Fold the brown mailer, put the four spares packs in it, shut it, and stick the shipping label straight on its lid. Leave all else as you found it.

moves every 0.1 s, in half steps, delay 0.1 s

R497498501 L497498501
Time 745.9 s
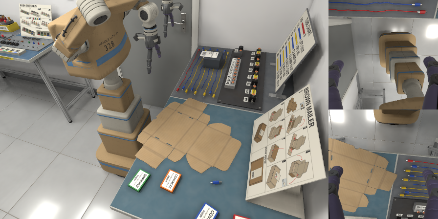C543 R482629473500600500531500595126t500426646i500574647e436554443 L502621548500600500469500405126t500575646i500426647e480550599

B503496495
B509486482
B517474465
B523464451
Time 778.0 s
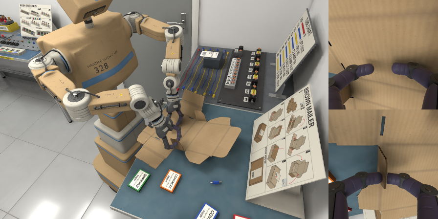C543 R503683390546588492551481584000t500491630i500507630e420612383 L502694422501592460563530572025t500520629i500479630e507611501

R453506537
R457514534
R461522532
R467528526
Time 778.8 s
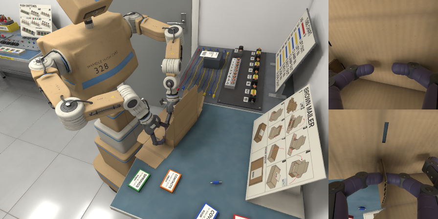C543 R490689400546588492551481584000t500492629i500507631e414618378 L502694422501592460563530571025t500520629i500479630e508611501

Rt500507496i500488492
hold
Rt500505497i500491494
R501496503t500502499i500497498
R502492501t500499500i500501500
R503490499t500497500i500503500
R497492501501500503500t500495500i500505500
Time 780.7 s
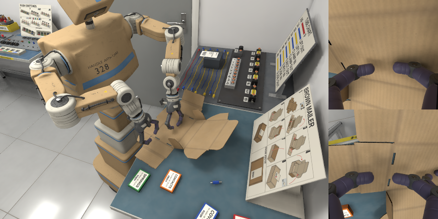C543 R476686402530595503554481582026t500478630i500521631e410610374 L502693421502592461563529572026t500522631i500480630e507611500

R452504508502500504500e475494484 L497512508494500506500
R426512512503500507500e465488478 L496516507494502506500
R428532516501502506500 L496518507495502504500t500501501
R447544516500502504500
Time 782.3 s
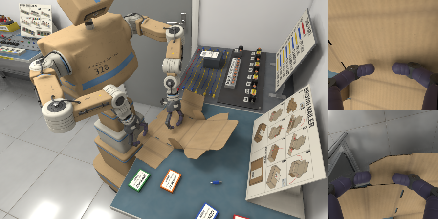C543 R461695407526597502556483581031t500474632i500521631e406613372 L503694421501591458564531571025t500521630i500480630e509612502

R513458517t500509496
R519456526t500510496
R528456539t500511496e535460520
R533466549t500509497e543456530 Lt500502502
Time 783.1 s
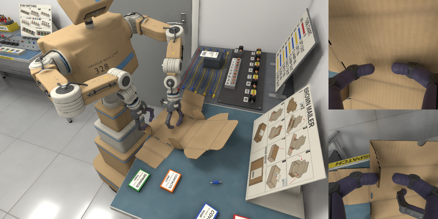C543 R471683421528596505555480581020t500484628i500521631e417603380 L503694422501591458564532570024t500520630i500480630e509612502

R528538542t500497501
R520538532501500498500t500497501
R511526516t500497501
R503514507t500497502 L493516503
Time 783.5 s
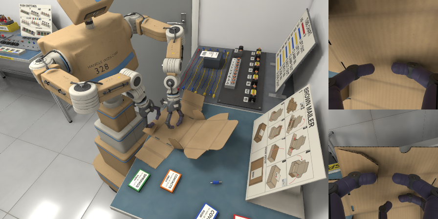C543 R478691430528596505555480581023t500482629i500521631e425609388 L503694422501591458564531571024t500520630i500480630e509612502

Rt500497501
R499500502t500497501 Lt500504502
hold
hold
R490466489t500498502
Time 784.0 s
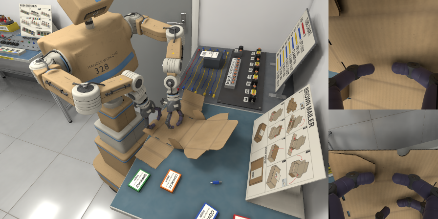C543 R479693431528596505554479581025t500479629i500521631e426610389 L503694422501591458564532570024t500521630i500480630e509612502

R482434477
R469426466e468440468 Le505516508
R459436460t500501499e457436463
R448456455e449454461
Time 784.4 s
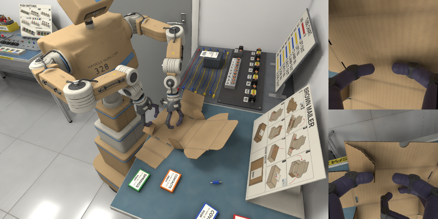C543 R475683426529596506554479581027t500477631i500521631e422603384 L503694422501591458564532570024t500521630i500480630e509612502

R442480456e446482459 Lt500503503
R459512472e464510470
R485540490e494530491
R499544502e504530498
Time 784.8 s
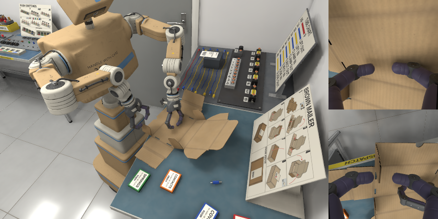C543 R465679418529596506554479581026t500478630i500521631e412598376 L502694422501591458564531570025t500521631i500480630e509612502

R501532503
R499518502
hold
hold
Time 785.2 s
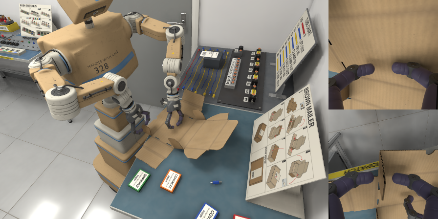C543 R465687418528596506554479581026t500478630i500521631e412603376 L503694422501591458564531571024t500521631i500480630e508611502

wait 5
Rt500505500i500495500 Lt500504502
hold
Ri500495500
Rt500503500i500495500
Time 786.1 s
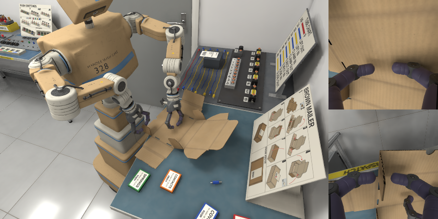C543 R465687418528596506554479581019t500482630i500518631e412603376 L502694421501591458564532570025t500521631i500480630e508611502

Ri500495500
Rt500503500i500495500
Rt500503500i500495500
Rt500504500i500495500
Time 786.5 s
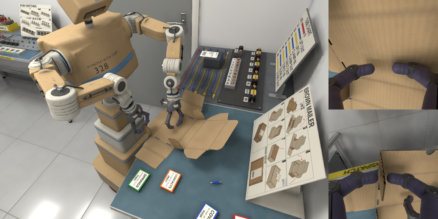C543 R465687418528596506554479581011t500485630i500512631e412603376 L502694421501591458564532570025t500521630i500480630e508611502

Rt500504500i500495500 Lt500503502
Rt500504500i500495500
Rt500504500
Rt500500499i500498498
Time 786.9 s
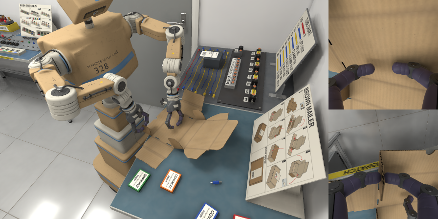C543 R465687418528596506554479581001t500489630i500507631e412603376 L502694421501591458564531570025t500521630i500480630e508611502

Rt500503497i500493495
Rt500506495i500489492
R503494502i500489493 Lt500502503
R511488498t500507496
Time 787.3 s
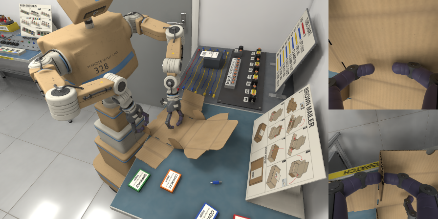C543 R465687418528596506554479581000t500490630i500505630e412603376 L502694421501591458564531570025t500521630i500480630e508611502

R520482491i500489494
R530480483
R538482477t500508495 Lt500503502
R544488471
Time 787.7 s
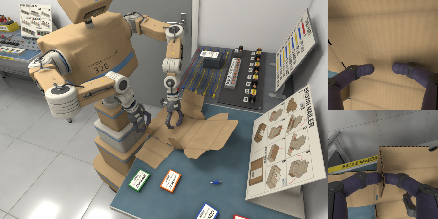C543 R468684416528596506554479581000t500490630i500505630e413602376 L503694422501591458564531570024t500521631i500480630e508611502

R546500468
R546510468
R542518472
R535526475
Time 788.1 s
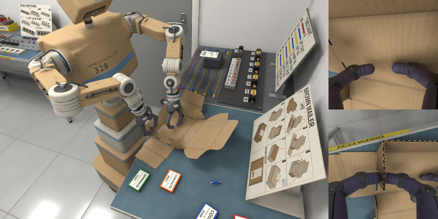C543 R477684409527596506554479581000t500490629i500506630e415602378 L503694422501591458564532570025t500521631i500480630e508612502

R526526481
R516522489
R509514494
Rt500507497i500488492
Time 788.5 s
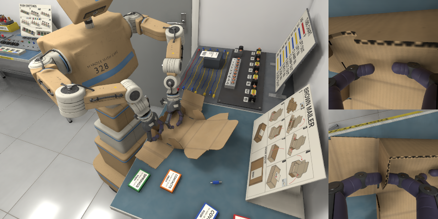C543 R483688405527596506554479581000t500490629i500506631e418605380 L503694422501591458564531570024t500521631i500480630e508611502

R501504498
Lt500503502
hold
R500500500t500503499i500493496
R498494503t500500501i500499500 Lt500504502
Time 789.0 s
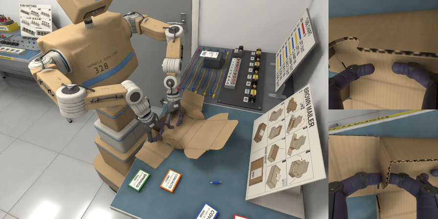C543 R484689405528596506554479581000t500491629i500506631e418605380 L503694422501591458564532570025t500521631i500480630e508612502

R498494503t500498500i500502500
R496496502t500496500i500504500
R501480491503500499500t500489500i500513500
R508448472508498495500t500478501i500524499
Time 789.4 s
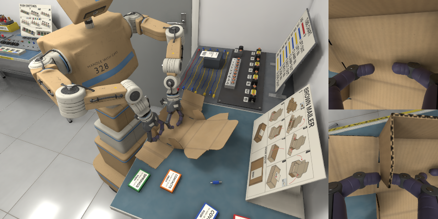C543 R483688405528596506554479581005t500487629i500509631e418605380 L503694421501591458564532570025t500521630i500480630e508611502

R502428459515498491500t500480507i500527507
R483426456523500486500t500485508i500520508e430478453 Lt500503503
R471438460525506483500i500510506e414488448
R469456466522514483500t500497502
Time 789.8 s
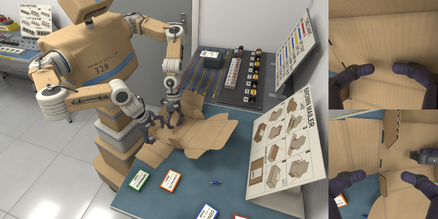C543 R482674397536592518552465578056t500464636i500536638e408600373 L503694421501591458564531571025t500521630i500480630e509612502

R507510511494498506500 L499498502500500500500
R519528526485490512500 Lt500502502
hold
Rt500499501 Lt500501500
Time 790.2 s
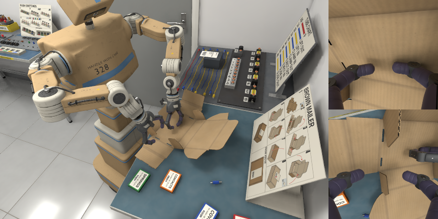C543 R483675397536592518552465578059t500463637i500538639e406600372 L503693421502591459564530571025t500521632i500480630e508611501

hold
R494494498501500498500 L497502505t500501500
R485482486510498492500 L497508505497500505500
R477472473517500487500 L496512507496500507500t500500499
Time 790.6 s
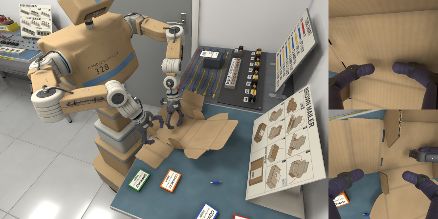C543 R482674396537591519552463577060t500462638i500538639e405600371 L503693421502591458564531571025t500521631i500480630e508612502

R475472472519508488500 L494514506
R477478476516518489500
R483480482515524488500 L494512506
R483482482514526490500 Lt500501502
